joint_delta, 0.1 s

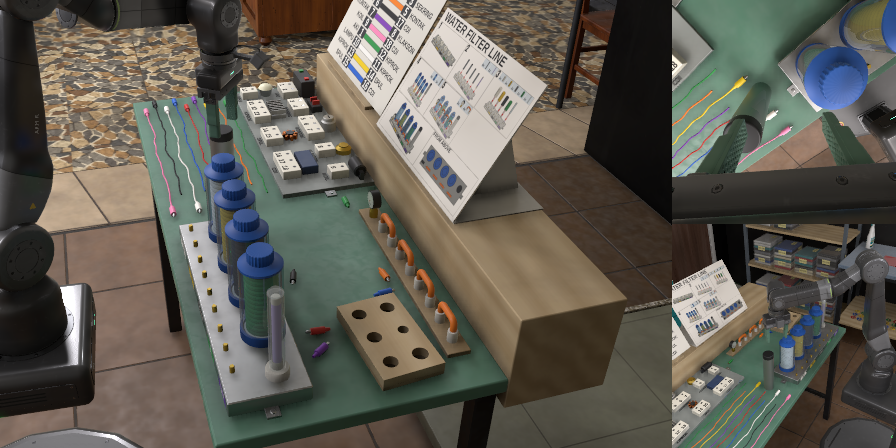R joints -40 22 79 -1 78 70, 457 245 248, 1 -1 -100, -51 -86 0, 72. Torso joints 395. Base. Camera 330 -1165 957, 21 80 -56, 97 -23 2

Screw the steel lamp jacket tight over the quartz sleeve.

R471522467506507395500 B500500500
